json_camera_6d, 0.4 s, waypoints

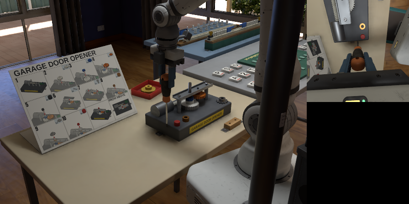R 45 -66 1112, 2 90 44, 68 31 -66, 31. Base. Camera 645, -3 -90 -44
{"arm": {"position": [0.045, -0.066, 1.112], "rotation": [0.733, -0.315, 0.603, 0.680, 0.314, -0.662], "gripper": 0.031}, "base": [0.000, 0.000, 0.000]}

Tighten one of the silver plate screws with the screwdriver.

{"arm": {"position": [0.066, -0.141, 1.119], "rotation": [0.365, -0.423, 0.830, 0.931, 0.145, -0.335], "gripper": 0.022}, "base": [0.000, 0.000, 0.000]}
